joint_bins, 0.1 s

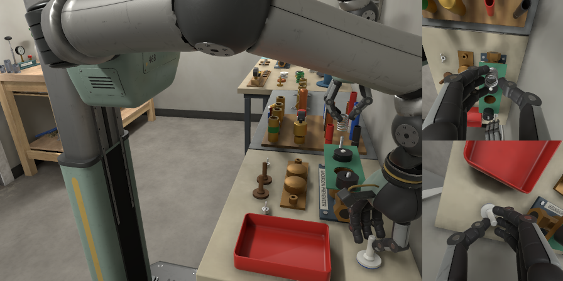R joints 100 28 -121 71 -65 27 14, 619 -222 57, -9 16 -98, -49 85 18, 8, tips 0 -12 144, 23 9 146, 0 13 147, -23 9 145. L joints 118 17 -124 88 -66 28 -21, 581 113 171, -2 0 -100, 100 0 -2, 22, tips 0 18 145, 23 -14 145, 0 -22 147, -23 -13 145. Torso joints 763. Base. Camera 483 -725 468, -28 86 -42, 96 28 -5

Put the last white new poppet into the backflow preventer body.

130 129 129 130 126 128 129 0 128 128 128 128 128 128 128 128 128 128 128 128 128 128 128 128 128 128 128 15 128 128 128 128 128 128 128 128 128 128 128 128 128 128 128 128
